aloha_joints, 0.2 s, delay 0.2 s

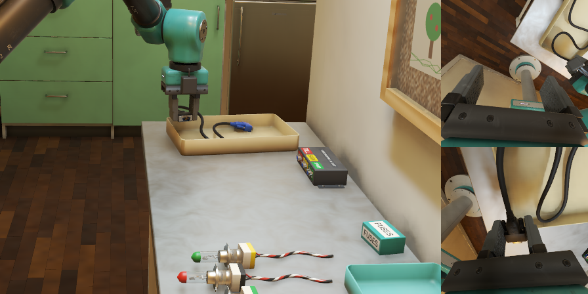R joints -31 55 81 -20 56 -33, 659 82 87, -1 0 -100, 98 -22 -1, 33. L joints -6 33 77 -21 73 13, 684 310 258, 0 0 -100, 0 -100 0, 94. Camera -58 -1324 545, 48 82 -32, 87 -49 5
[-0.105, 0.578, 1.342, -0.364, 1.279, 0.221, 1.00, -0.549, 0.963, 1.419, -0.355, 0.981, -0.569, 0.35]

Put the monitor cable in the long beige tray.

[-0.105, 0.578, 1.341, -0.364, 1.280, 0.221, 1.00, -0.489, 1.080, 1.291, -0.377, 0.963, -0.589, 0.00]
